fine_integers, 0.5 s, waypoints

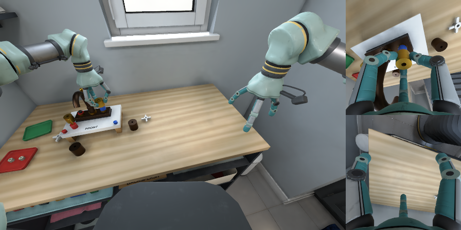R 439 -282 202, 0 0 -100, 0 100 0, 142, tips 0 -82 147, 71 41 147, -71 41 147. L 586 341 149, -6 1 -100, 36 -93 -3, 30, tips 0 23 146, 20 -11 145, -20 -11 146. Base. Camera 108 -2 510, 72 -1 -69, -1 -100 0
43872,-28243,20206,1,-31398,-23,14210,0,-8184,14667,7070,4081,14674,-7071,4080,14674,58622,34113,14864,-30641,-5704,863,3033,0,2331,14581,2032,-1114,14546,-2020,-1102,14558,0,0,0

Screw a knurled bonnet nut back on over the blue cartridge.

43912,-28219,20195,-1,-31390,-6,14210,0,-8180,14669,7068,4080,14675,-7068,4079,14675,58714,34436,15003,-30635,-5708,883,1541,0,1162,14126,695,-267,13836,-767,-139,13938,-1,2,0
